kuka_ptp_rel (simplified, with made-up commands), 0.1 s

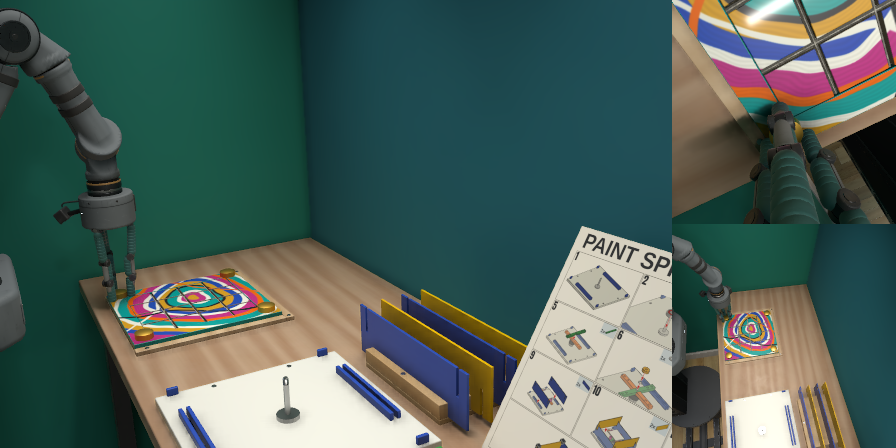R joints -80 68 19 136 -7 29 -10, 338 209 28, 0 0 -100, 25 -97 0, 30. Torso joints 682. Base. Camera 138 -1195 522, 42 87 -27, 89 -45 -5

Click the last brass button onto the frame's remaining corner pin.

PTP_REL {A1 0.04, A2 -0.04, A3 -0.17, A4 -0.01, A5 -0.05, A6 0.21, A7 -0.06}
GRIP(20.8)
